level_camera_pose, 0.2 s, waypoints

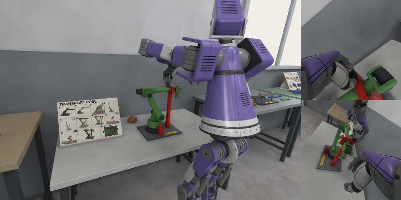R 385 223 1301, 3 100 0, -100 3 -1, 41, tips 15 19 124, 24 75 125, 6 75 126, -10 40 66. L 155 224 1250, -1 100 -1, 41 0 -91, 19, tips 15 -31 124, 23 -67 125, 6 -63 125, -10 -40 61. Base. Camera 614, 1 29 96, 100 -4 0
R596556575503600500400503499041t500500500i500500500m500500500r500500500 L539556562499600499541500409019t500500500i500500500m500500500r500500500 B500500500

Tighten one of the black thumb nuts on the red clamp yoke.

Rr500500499 L539556562500600499493499400005t501487496i499509498m500506498r500499497
